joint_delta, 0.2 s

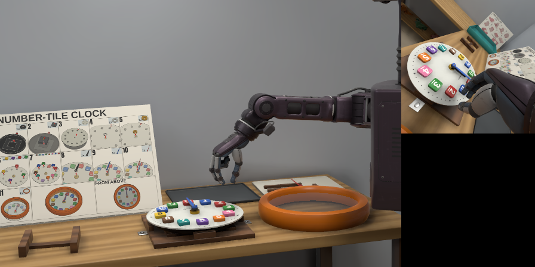R joints 70 66 -67 101 84 -58 -3, 521 -251 877, 1 1 -100, 82 58 2, 14, tips 13 26 104, 20 52 105, 5 53 105, -8 34 55, -18 33 50. Torso joints 562. Base. Camera -86 1244 1276, 40 -90 -17, -91 -40 -4

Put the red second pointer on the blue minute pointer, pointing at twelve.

R468579522479581520389501t500499500i500500500m499500500r500500500l500500500 B500500500
